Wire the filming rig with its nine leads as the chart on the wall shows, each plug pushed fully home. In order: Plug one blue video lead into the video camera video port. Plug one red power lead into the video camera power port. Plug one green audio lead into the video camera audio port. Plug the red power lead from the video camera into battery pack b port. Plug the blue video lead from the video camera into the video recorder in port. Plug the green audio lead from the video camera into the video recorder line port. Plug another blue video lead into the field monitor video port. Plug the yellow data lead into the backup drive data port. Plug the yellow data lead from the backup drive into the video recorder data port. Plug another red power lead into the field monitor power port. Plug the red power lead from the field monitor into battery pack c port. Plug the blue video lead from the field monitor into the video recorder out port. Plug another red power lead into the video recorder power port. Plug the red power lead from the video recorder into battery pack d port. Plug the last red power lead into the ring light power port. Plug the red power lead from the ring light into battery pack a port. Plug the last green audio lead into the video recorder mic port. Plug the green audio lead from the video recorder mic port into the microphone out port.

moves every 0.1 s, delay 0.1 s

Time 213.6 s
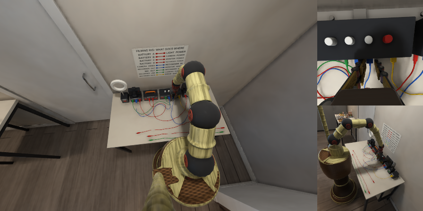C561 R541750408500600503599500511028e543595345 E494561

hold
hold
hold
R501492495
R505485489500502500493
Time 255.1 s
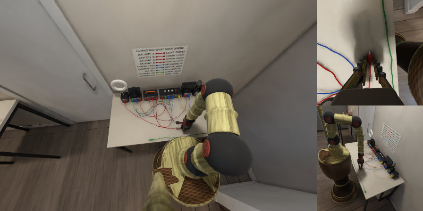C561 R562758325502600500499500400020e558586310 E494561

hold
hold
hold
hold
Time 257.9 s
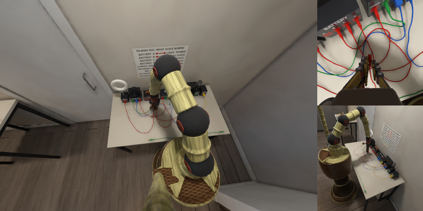C561 R490741375502600502597499474010e509577332 E494561

R456502531501477501500
R465509529501482501500
R475515527501489501500
R485517522
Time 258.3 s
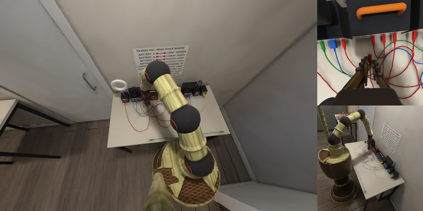C561 R472743388501600503600499507010e501586335 E494561

R492513517501499501500
R497506511
R500500506
hold
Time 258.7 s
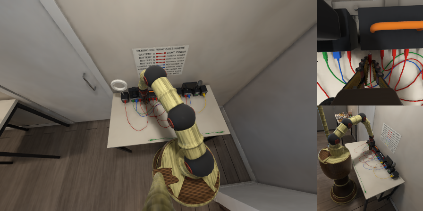C561 R467750396500600503599500511010e498595339 E494561

hold
hold
hold
hold
hold
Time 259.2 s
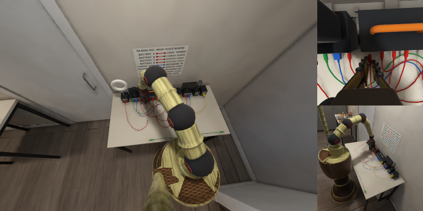C561 R467750397500600503599500511010e498596339 E494561

hold
R502497499
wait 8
R501498499500499500500
hold
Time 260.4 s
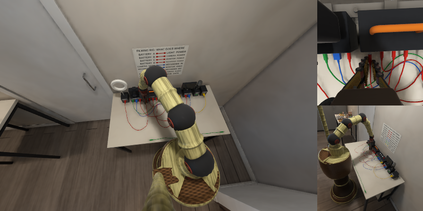C561 R467749397500600503599500511010e499595339 E494561

R501498501500499500500
R500498504
R500498506
R500497507
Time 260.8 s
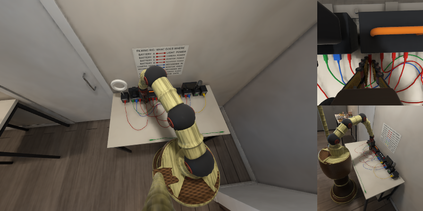C561 R467749398500600503599500512010e499596340 E494561

R500496508
R500496509
R500495509
hold
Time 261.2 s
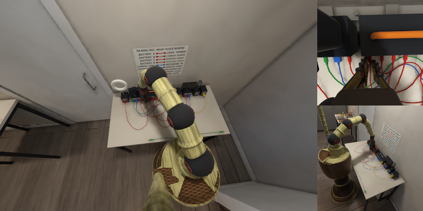C561 R467749400500600501599499512010e499598342 E494561

R499495509
R499495509
R499495509
hold
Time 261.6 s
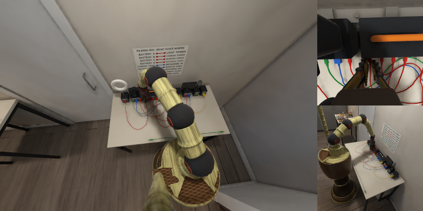C561 R467749401500600501599499512010e499598342 E494561

hold
R500497502502500500510
R501498499502500500509
R501499498
R501498497
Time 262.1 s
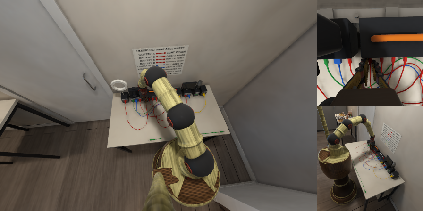C561 R467749401501600502599499512010e499598341 E494561

hold
hold
hold
hold
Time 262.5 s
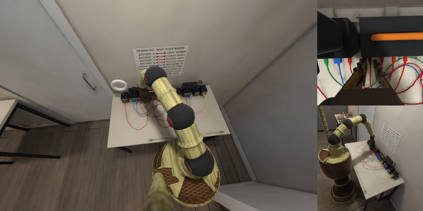C561 R467749400500600503599499512020e499597340 E494561

hold
hold
R502493495
R503487489500498501500
R505482475500493501500
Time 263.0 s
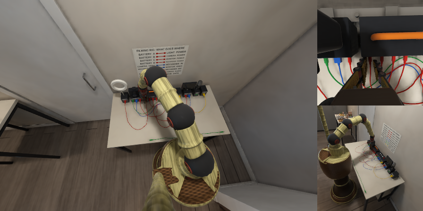C561 R467749399501600503599499512020e499596340 E494561

R507481462500487500500
R509485452500480500500
R511489448500476500500
R512494446499475499500
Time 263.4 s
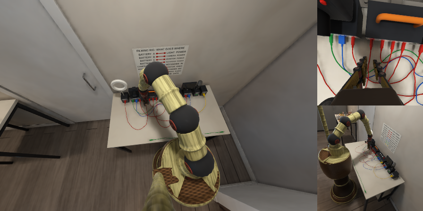C561 R469742385499600504595500530020e499585333 E494561

R511496447499474499500
R511498447499474500500
R512499447499475500500
R512499447499475500500
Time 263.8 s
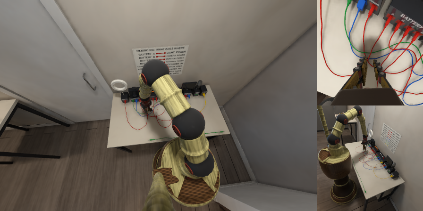C561 R473741363498600503578499563020e499576325 E494561

R512498446499474499500
R511498446499474499500
R511498447499475500500
R512499447499475500500
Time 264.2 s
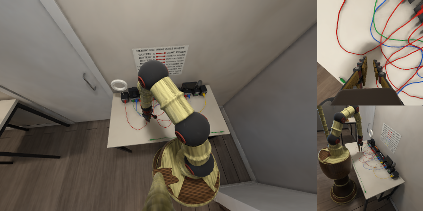C561 R478741341498600502549499587020e497571317 E494561

R512499447499474500500
R511499447499474500500
R511499448499475500500
R511504451499479500500
